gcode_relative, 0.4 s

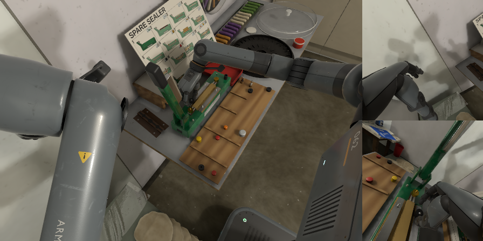R 590 -280 934, -1 5 -100, 25 97 5, 18, tips 14 21 124, 25 68 125, 6 43 75, -13 40 67. L 585 167 1311, 0 0 -100, -100 0 0, 96, tips 17 13 122, 29 -106 123, 6 -107 125, -18 -107 121. Base. Camera 265 214 1660, 34 -44 -83, -85 -53 -7

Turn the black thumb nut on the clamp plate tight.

T1 G91 G1 X-2.9 Y-9.8 Z0.0 A-0.1 B0.3 C4.7 S14.5
T2 G91 G1 X-0.1 Y-0.3 Z0.0
